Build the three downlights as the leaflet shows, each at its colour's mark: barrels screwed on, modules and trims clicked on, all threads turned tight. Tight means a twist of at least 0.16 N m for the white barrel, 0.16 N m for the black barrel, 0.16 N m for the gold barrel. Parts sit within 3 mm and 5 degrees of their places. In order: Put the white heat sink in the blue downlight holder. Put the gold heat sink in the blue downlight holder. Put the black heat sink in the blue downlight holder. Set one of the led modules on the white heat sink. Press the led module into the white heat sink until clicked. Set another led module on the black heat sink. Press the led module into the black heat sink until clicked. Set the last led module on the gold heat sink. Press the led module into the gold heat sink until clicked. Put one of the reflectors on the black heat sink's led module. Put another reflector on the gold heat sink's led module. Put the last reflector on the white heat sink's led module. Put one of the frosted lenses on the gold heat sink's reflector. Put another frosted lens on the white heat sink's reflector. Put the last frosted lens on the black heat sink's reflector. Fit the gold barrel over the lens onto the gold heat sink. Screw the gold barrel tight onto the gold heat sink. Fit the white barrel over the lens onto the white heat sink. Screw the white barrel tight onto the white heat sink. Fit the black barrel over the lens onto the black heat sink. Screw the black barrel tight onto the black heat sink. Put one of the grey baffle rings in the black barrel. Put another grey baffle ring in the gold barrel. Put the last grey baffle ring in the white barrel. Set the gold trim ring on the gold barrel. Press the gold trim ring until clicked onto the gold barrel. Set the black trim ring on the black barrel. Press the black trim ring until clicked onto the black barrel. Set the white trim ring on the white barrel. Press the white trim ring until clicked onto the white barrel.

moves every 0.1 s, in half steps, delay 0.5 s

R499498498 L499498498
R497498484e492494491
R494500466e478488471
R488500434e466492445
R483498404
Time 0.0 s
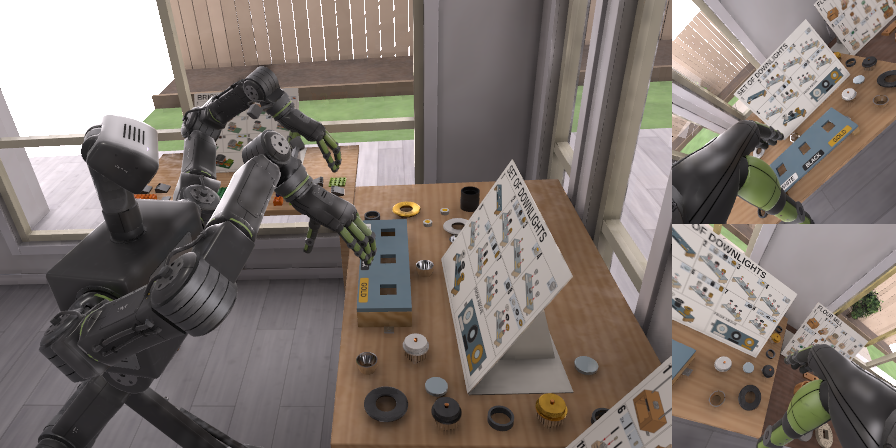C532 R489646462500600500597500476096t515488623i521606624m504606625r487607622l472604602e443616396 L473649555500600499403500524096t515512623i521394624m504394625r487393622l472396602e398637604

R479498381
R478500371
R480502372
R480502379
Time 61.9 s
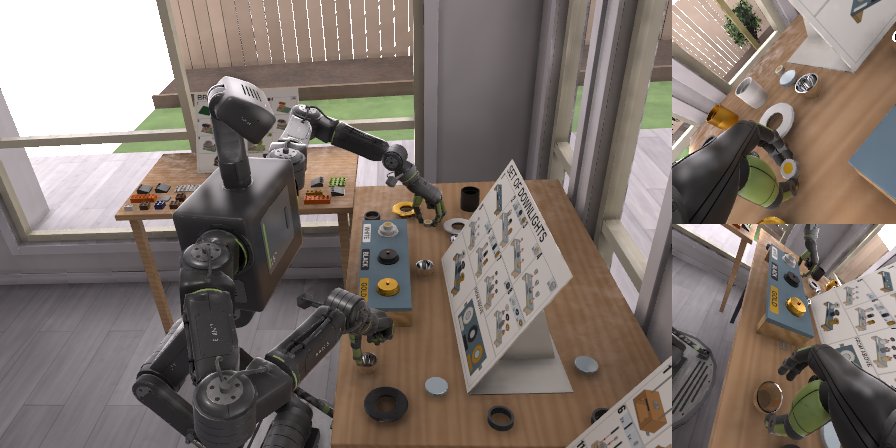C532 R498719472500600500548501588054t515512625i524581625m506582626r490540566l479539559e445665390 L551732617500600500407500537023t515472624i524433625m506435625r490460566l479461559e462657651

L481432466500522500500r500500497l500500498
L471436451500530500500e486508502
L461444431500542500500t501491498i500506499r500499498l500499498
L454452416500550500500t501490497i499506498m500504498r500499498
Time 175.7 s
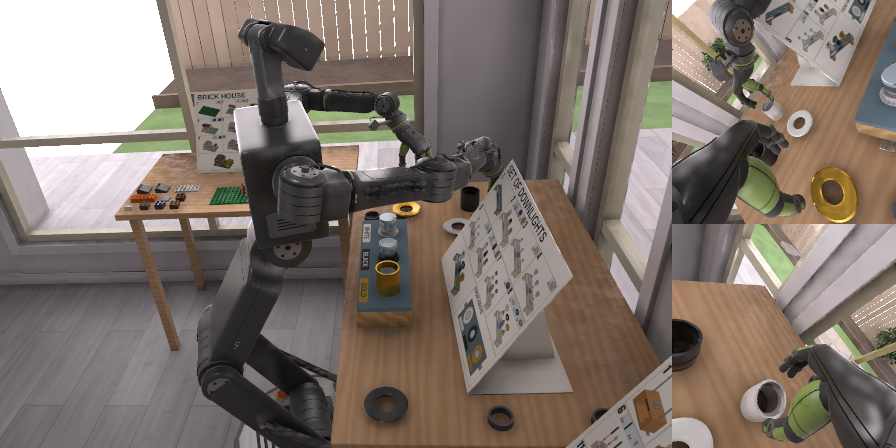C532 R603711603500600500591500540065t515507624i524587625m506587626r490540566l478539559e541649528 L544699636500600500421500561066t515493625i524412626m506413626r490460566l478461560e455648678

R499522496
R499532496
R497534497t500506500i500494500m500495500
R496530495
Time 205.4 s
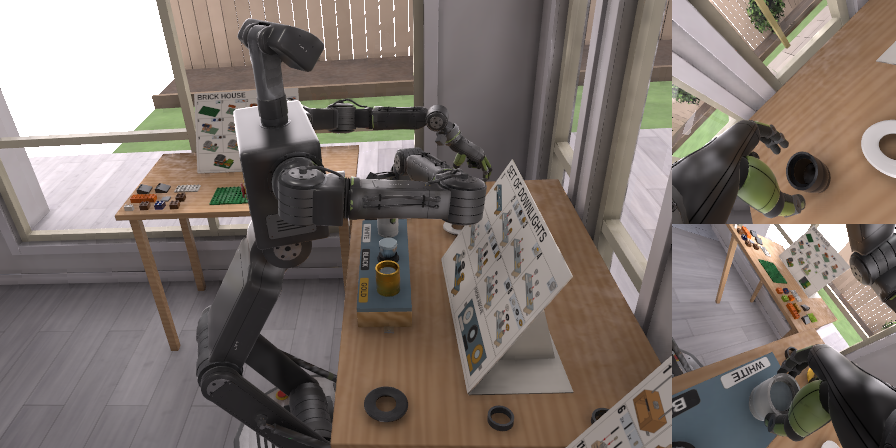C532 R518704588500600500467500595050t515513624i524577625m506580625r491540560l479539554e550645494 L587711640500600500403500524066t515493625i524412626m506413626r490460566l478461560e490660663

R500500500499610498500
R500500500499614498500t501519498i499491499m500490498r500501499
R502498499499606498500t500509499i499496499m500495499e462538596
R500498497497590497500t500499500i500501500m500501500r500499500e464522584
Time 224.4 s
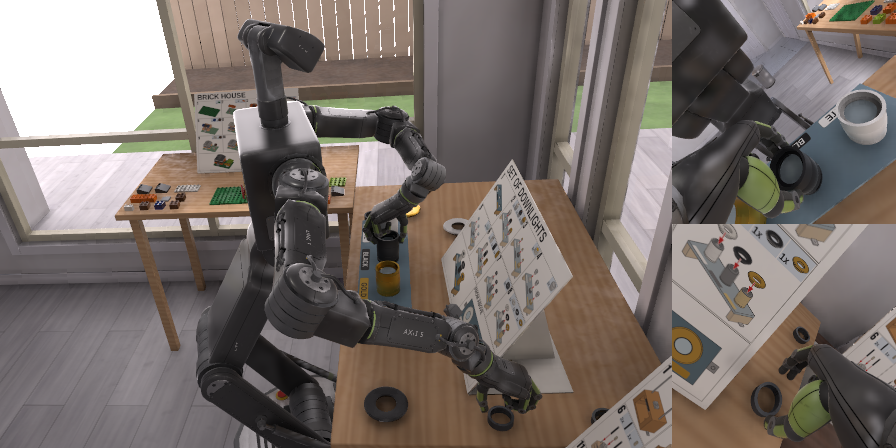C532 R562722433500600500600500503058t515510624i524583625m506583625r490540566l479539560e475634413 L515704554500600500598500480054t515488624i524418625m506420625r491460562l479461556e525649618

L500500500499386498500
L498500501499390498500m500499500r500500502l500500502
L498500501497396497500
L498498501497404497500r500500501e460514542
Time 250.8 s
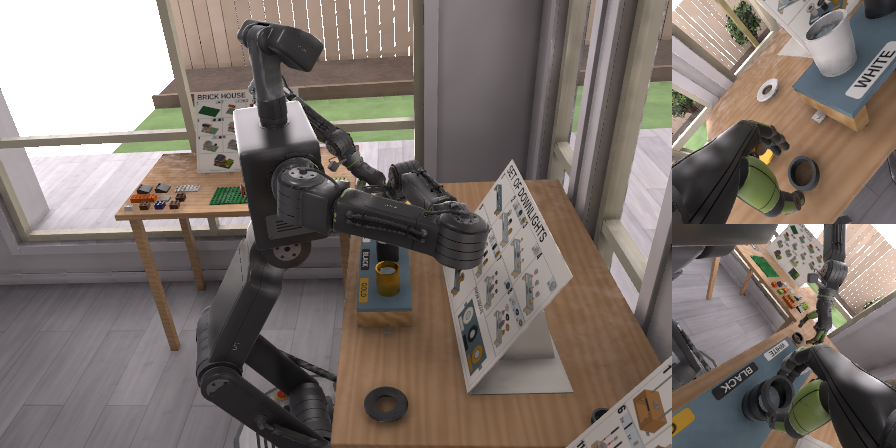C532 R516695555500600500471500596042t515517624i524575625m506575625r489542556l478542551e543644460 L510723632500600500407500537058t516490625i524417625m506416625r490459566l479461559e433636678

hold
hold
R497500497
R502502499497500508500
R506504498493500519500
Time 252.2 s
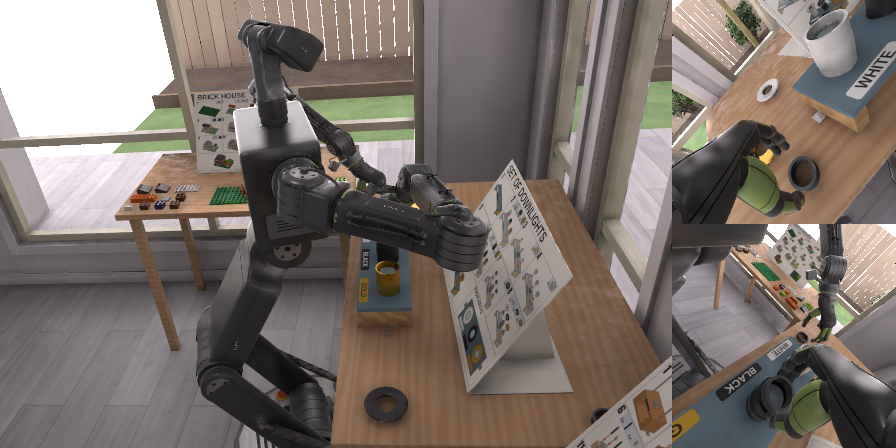C532 R516698555490599497471500596042t515517624i524575625m506575625r489542556l478542551e543646460 L510723631500600500407500537058t516490625i524417625m506416625r490459566l479461559e434636678

R493502495504500489500t500511498i500494499m500495499r500501500
Rt500504500i500498500m500498500
R496504495t500499500i500501500m500501500r500499500
Rt500497500i500503500m500503500r500499500
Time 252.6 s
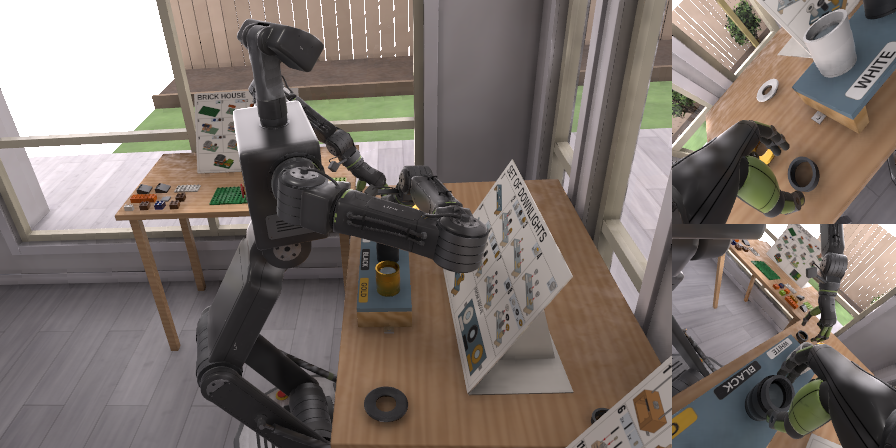C532 R517699555494600498471500596042t515517624i524575625m506575625r489542556l478542551e543646460 L510723631500600500407500537058t516490625i524417625m506416625r490459566l479461559e434636678

R499498498500500500500t500496500i500505500m500506501
R497498497t500495500i500507500m501508501r500499502l500499501
Rt500497500i500504500m501508501r500499506l501498505
Rm500503500r500499505l500499504
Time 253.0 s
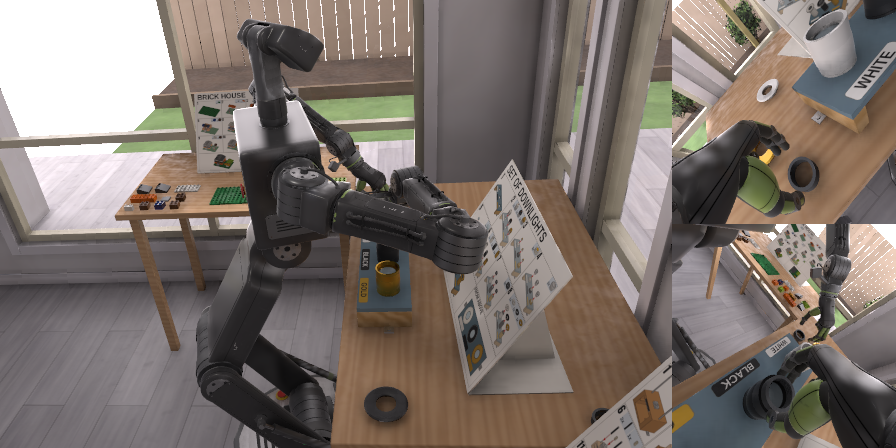C532 R516699555500600500471500596043t515517625i524575625m506575625r490543556l478542551e543646459 L510723631500600500407500537058t516490625i524417625m506416625r490459566l479461559e434636678

Rl501499506
Rm500499500r500500502
Rr500500502l501499504
Rr500500502l500500502 L496508495
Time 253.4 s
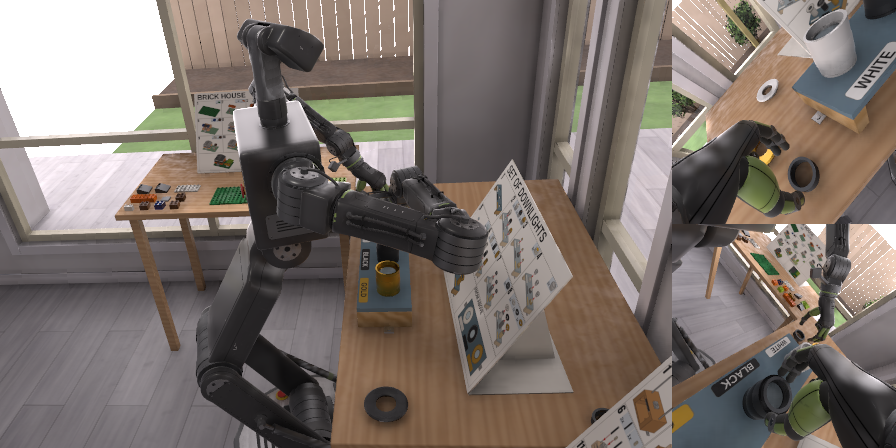C532 R516699555500600501471500596054t515512625i524582625m506581625r490541557l478541551e543646459 L510723631500600500407500537058t516490625i524417625m506416625r490459566l479461559e434636678

Rr500500502 L492522494i500501500m500501500
Rr500500502l500500501 L492532494t499496500i500505500m500505500
Rr500500502 L496532495
L497524497t500496500i500505500m500505500
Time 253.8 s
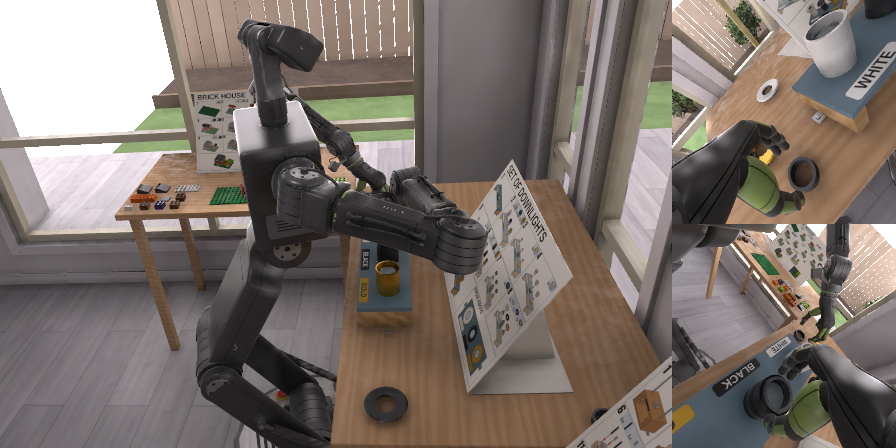C532 R516699555500600500471500596056t515511625i524582625m506583625r490541562l479539558e543646459 L510723631500600500407500537058t516490625i524417625m506416625r490459566l479461559e434636678

Lt500496500i500505500m500505500
Lt500496500i500505500m500505500
Lt500496500i500505500m500505500
Lt500501500i499500500m500505500
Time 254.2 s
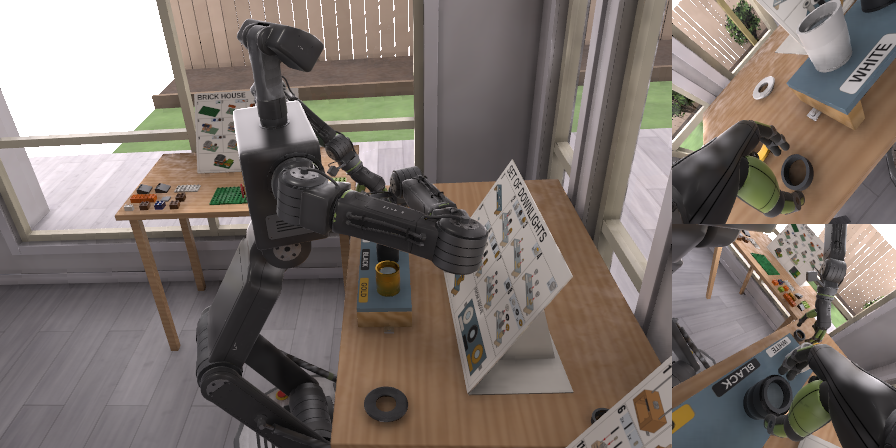C532 R516699555500600500471500596056t515511625i524582625m507582625r490541565l478539560e543646459 L509728630499600500407500537054t515488625i524420625m506419625r490459566l479461559e436638678

L499498498t500499500i500501500m501500500
Rt500499500i500501500m500501500 Lt500493499i500503499m500501499
R501490492 L499490498t501487498i500506499m500503499r500500497l501499498
R504478483 L497476497t501485498i499507499m500506498
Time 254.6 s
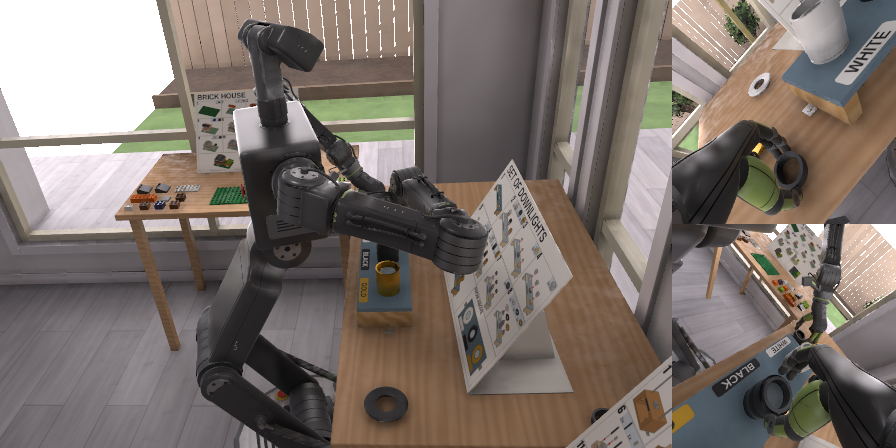C532 R516699555500600500471500596056t515511625i524582625m507582625r490541566l478539560e543646459 L509731630499600499407500537045t515485625i524424626m506425625r490459566l479461559e437639678

R514474461500508500500 L500454494t501487498l501500497
R526476432498518501500 L504436489500502500500t501487498i499509499m500507498r500500497l500500498
R537482405498528501500 L510426478500504500500l500500498
R545488390500538500500 L519424467500506500500r500500497l500500498
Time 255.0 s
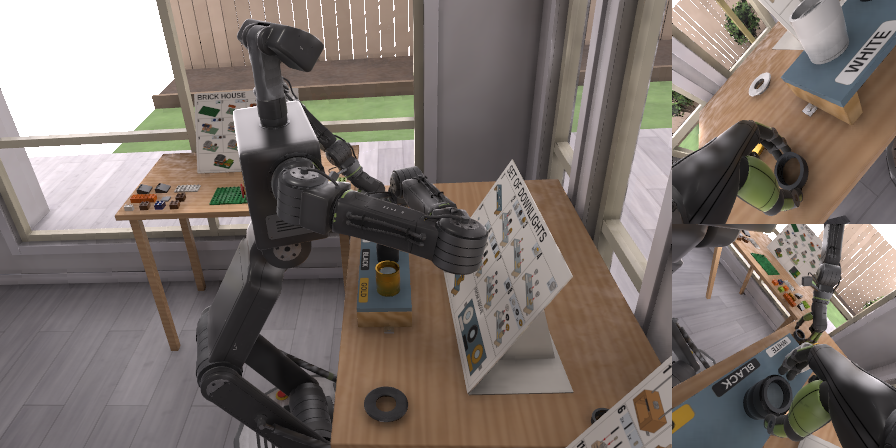C532 R516699555500600500471500596057t515511625i524583625m507583625r490541566l478539560e542646459 L509730630499600499407500537044t515485625i524425625m506426625r490459565l479461559e437639678

R548492382500546500500 L530430455500506500500
R550492380499552498500 L541438443500506500500t501486498r499500497l500499498
R550494380497552500500 L550448430500508500500
R550496380498550501500 L560456419500510500500m500506499r500499498l500499498
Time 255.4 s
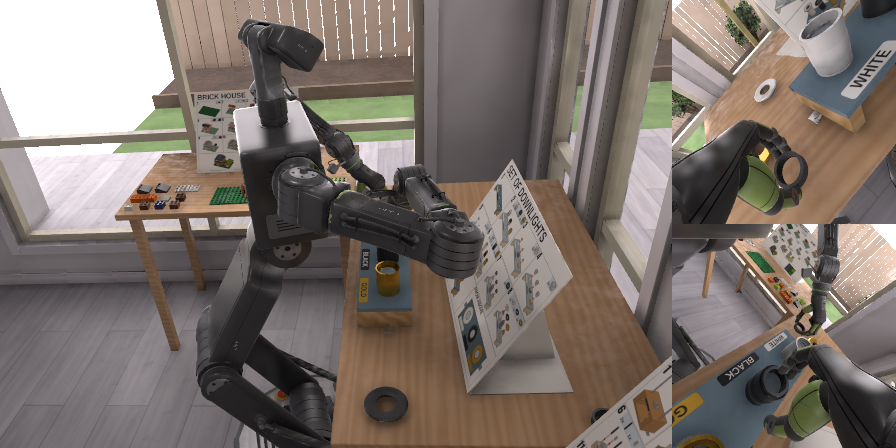C532 R521694545500600500480500598057t515511625i524583625m507583625r490541566l478539560e533642443 L509720630500600500407500538042t515483624i524426626m506427625r490459562l479460556e433635678

R549504389500544500500 L566466414500510500500e627536494
R544514398500536500500 L567474413500510500500
R531524423498524501500 L560482411500510500500r499499499l500499499
R518532453497512500500 L546486410499510498500
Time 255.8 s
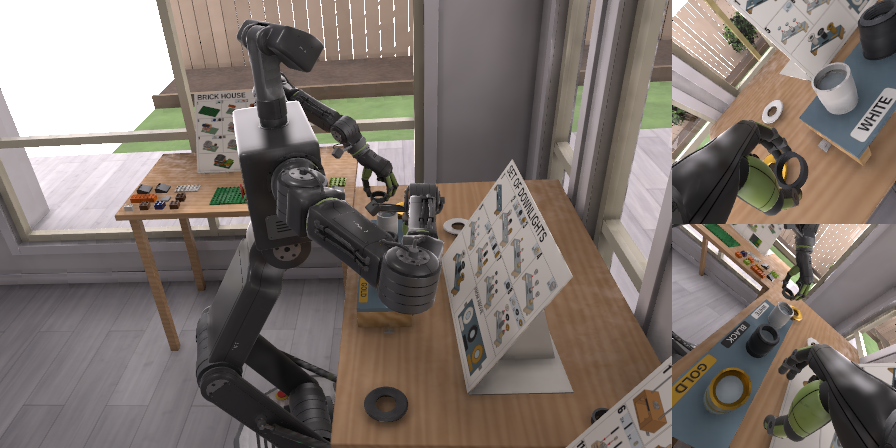C532 R532693519500600500515500599057t515510625i524583625m507583625r490541566l478539560e506638421 L517706619500600500409500542042t515484624i524426626m506427625r490459559l479460553e443639679

R507526481499504498500 L533488400499512498500
R500510494 L524486390499512498500r500499499
L510486377499512498500
L496484374499512498500e605514417
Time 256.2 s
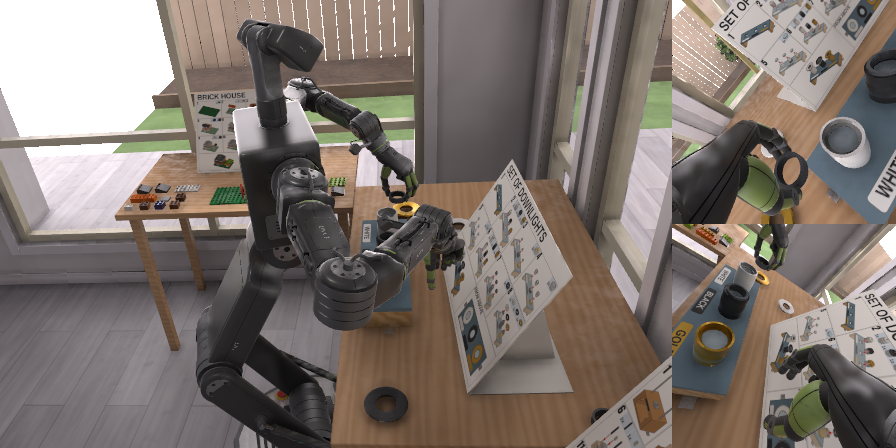C532 R542695496500600500544500590057t515510625i524583625m507583625r490541566l478539560e488634415 L531700601499600500413499549042t515484624i524426626m506427625r490459557l478459552e471647675

L483486385500512500500
L473488402502510499500
L458490409499510498500
L443490409499510498500
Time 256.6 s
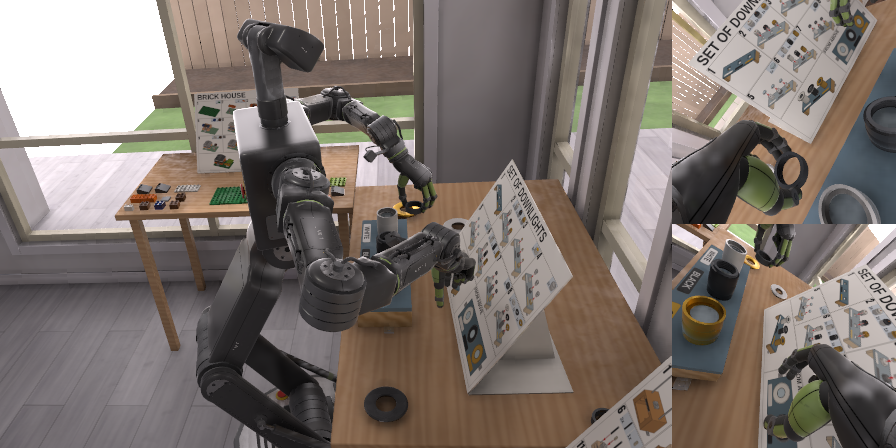C532 R544699492500600500547500588057t515510625i524583625m507583625r490541566l478539560e487634415 L538697578499600500417500556042t515484624i524426626m506427625r490458556l478458551e495653662

L433492404499508498500
L431492399500508500500
L436494405500508500500e541504385
L444498416500506500500
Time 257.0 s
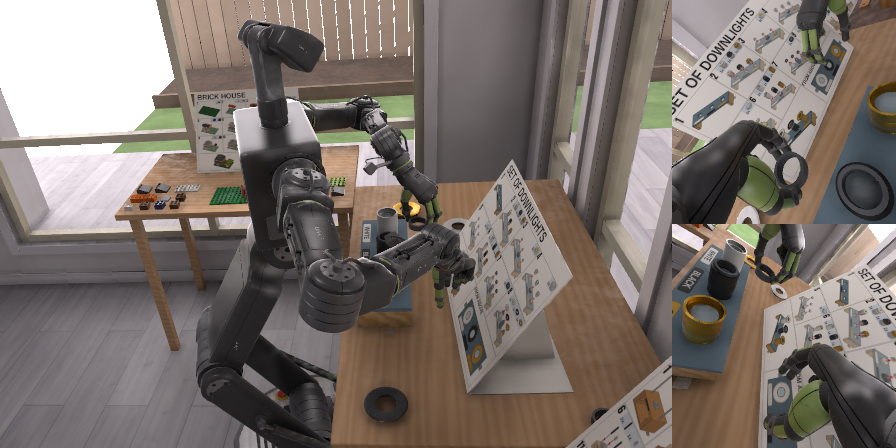C532 R544699492500600500547500588057t515510625i524583625m507583625r490541566l478539560e486634415 L534695554499600500422499563042t515484624i524426626m506427625r490457556l478458551e511655645

L457506442
L473514468
L487512488
L495504497
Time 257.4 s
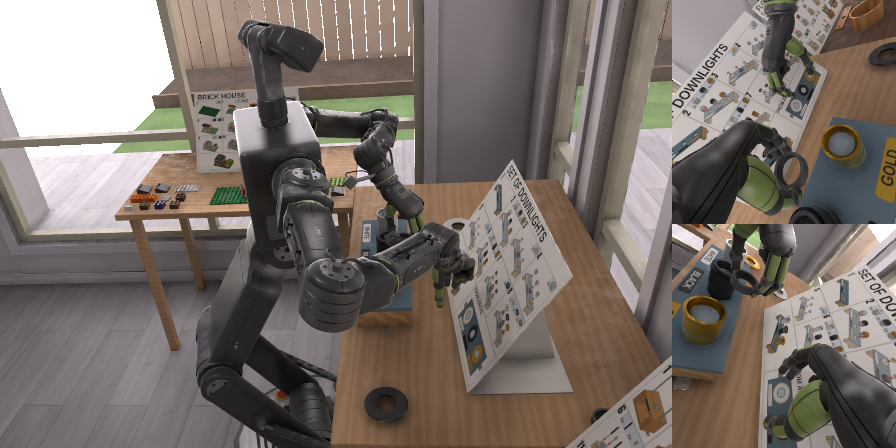C532 R543699492500600499547500588057t515510625i524583625m507583625r490541566l478539560e487634415 L521693533499600500427500568042t515484624i524426626m506427625r490457556l478458551e522657621

hold
hold
hold
hold
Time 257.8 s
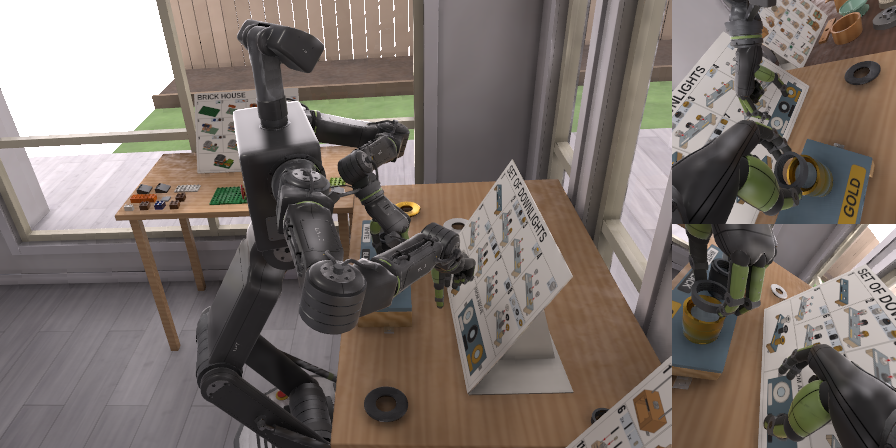C532 R543699492500600500547500588057t515510625i524583625m507583625r490541566l478539560e487634415 L513696522499600500428499569042t515484624i524426626m506427625r490457556l478458551e524659610

L497498503t502486498
R497498505 L497500505
hold
hold
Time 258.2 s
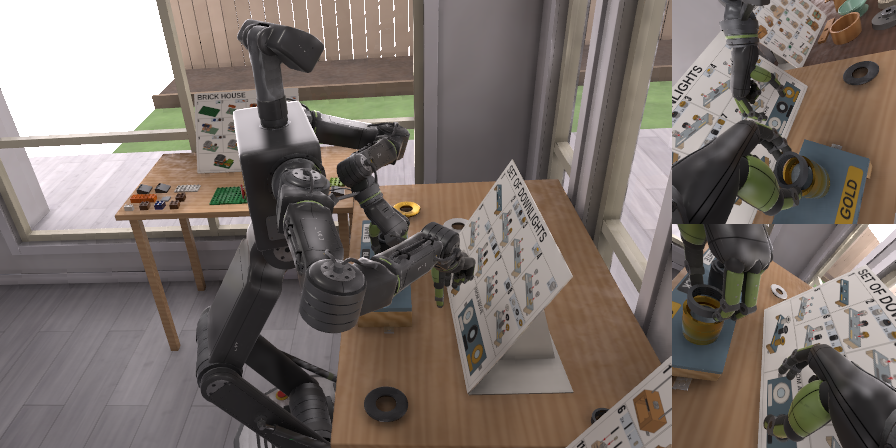C532 R544699492500600500547500588057t515510625i524583625m507583625r490541566l478539560e487634415 L513696521499600500428500569042t515484624i524426626m506427625r490457556l478458551e524660610

hold
L497498503498500501500
L498500504491500508500
L497504505485500513500
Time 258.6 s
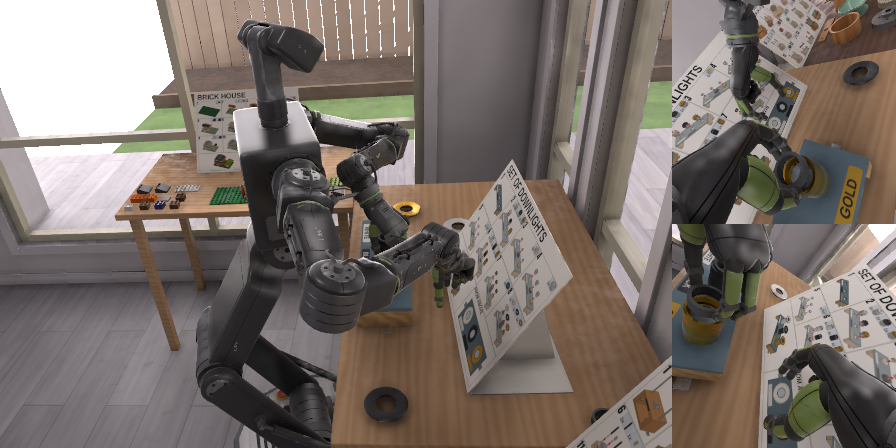C532 R543699493500600500547500588057t515510625i524583625m507583625r490541566l478539560e487634415 L513696522499600500428500569042t516484624i524426626m506427625r490457556l478458551e524660611

L497508505488500510500
L498508504
L498508501
R498498501 L498506501
L501504504
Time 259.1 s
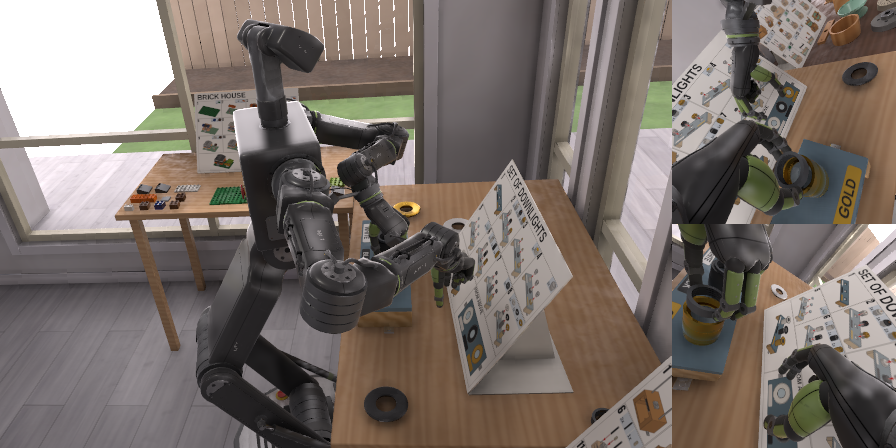C532 R543699492500600500547500588057t515510625i524583625m507583625r490541566l478539560e487634415 L513696522496600496428500569042t516484624i524426626m506427625r490457556l478458551e522662615

L502502506502500499500
L500500506506500495500
L496500501509500489500
L492502497509500489500
